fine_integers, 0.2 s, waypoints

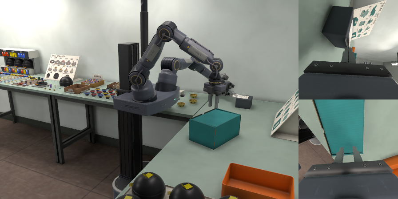R 519 -154 999, -1 0 -100, 96 -28 -1, 28. L 442 582 864, 74 -63 -21, 16 -13 98, 0. Base. Camera 959 -1512 1475, -51 81 -30, 85 53 -1
51936,-15448,99863,-25059,-18894,121,2844,44230,58201,86423,16561,7690,6158,8,0,0,0

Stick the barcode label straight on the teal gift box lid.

51847,-15486,99930,-25075,-18901,100,2844,43381,58165,88265,16664,7749,6142,48,3,6,5
